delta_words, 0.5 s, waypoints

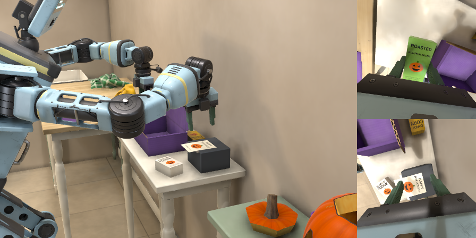R 69 442 1320, 5 97 24, 94 -13 32, 69. L -157 466 1702, 1 100 0, 45 0 -89, 53. Base. Camera 584, -1 30 95, 100 2 0

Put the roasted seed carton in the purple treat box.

R right 0 L right 47 down 8 near 129 cw 6 close 10 B500500500
